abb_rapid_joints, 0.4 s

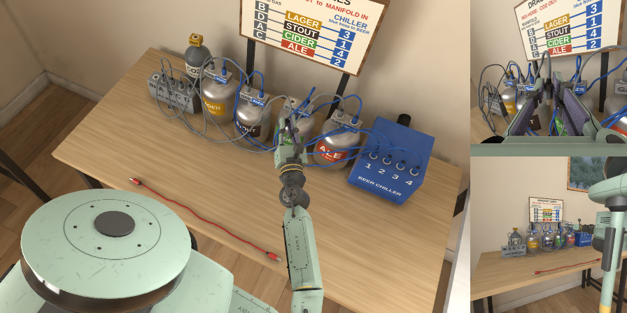R joints 101 93 -84 131 -26 -2 -49, 737 -90 1051, 88 48 7, 48 -86 -17, 15. Torso joints 574. Base. Camera 65 -249 1950, 47 23 -85, 46 -89 1
MoveAbsJ [100.6,92.8,-83.9,130.8,-25.6,-2.3,-48.6], vmax, fine, tool0;
g_MoveTo 15.2;
Set_torso [573.5];
Set_base [0.0,0.0,0.0];

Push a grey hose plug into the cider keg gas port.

MoveAbsJ [80.8,108.6,-92.2,130.8,-11.5,-47.6,-62.2], vmax, fine, tool0;
g_MoveTo 0.5;
